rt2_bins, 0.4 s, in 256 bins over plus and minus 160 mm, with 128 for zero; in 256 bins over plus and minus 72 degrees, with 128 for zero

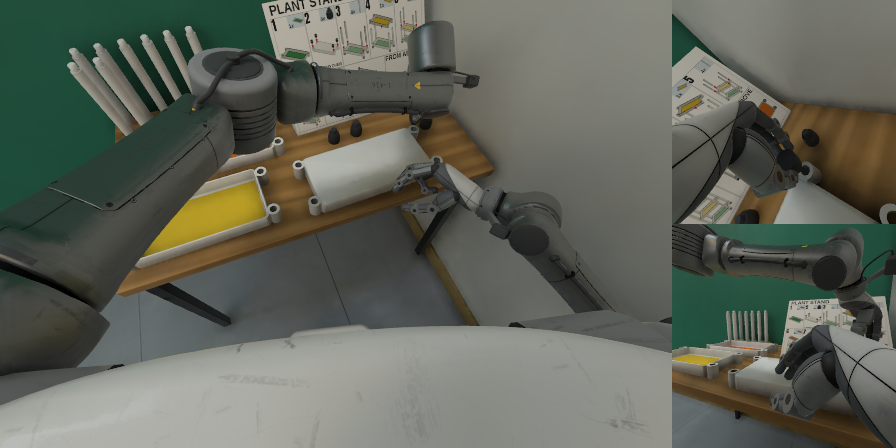R 441 -184 87, 13 75 -65, 85 26 46, 27, tips 15 29 134, 25 72 135, 7 73 135, -11 43 71. L 687 -272 98, 0 0 -100, -94 35 0, 26, tips 15 -27 134, 26 -69 135, 6 -71 135, -11 -46 60. Base. Head -6 61. Camera 119 -9 589, 48 -5 -88, -10 -100 0

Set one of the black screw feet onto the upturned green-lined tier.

0 128 128 128 128 128 128 188 128 128 128 128 128 128 128 128 128 128 128 128 126 126 115 126 129 128 227 128 128 128 128 128 128 128 128 128 128 128 128 128 128 128 128 128
